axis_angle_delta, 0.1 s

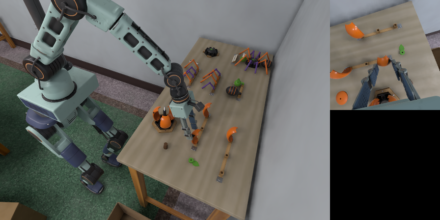R 632 102 893, 34 0 -94, -1 -100 0, 47. Base. Camera 720 -367 1569, -27 59 -76, 90 43 1

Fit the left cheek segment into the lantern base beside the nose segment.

position: -0.3 0.3 1.9; rotation: 0.00 0.00 -1.00 0.5; gripper: 4.2
